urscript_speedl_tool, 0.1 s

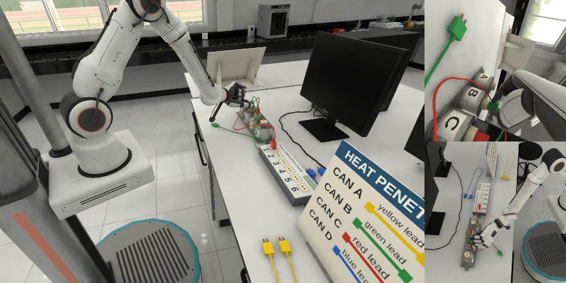R 172 481 1045, 89 42 17, -20 2 98, 5, tips 20 51 176, 23 90 179, 9 64 89, -15 61 80, -31 59 72. Camera 590, -2 56 83, 100 4 0

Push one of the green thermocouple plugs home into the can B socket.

speedl(in_tool([-0.033, 0.017, -0.019, -0.03, -0.05, 0.07]), a=5)
rq_move(255)
set_thumb([0.000, 0.000, 0.000])
set_index([0.000, 0.000, 0.000])
set_middle([0.000, 0.000, 0.000])
set_ring([0.000, 0.000, 0.000])
set_little([0.000, 0.000, 0.000])
